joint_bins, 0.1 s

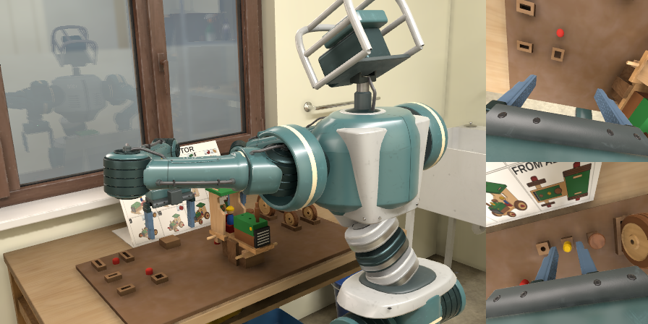R joints 85 5 -100 53 86 -73 50, 597 -25 71, 14 0 -99, 0 -100 0, 33. L joints 111 75 -113 120 94 -85 44, 377 330 164, 0 0 -100, 0 -100 0, 106. Torso joints 353. Base. Camera -710 852 640, 79 -55 -25, -58 -81 -4

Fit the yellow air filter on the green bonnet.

126 127 128 126 127 130 127 77 128 128 128 128 128 128 128 245 128 128 128 128
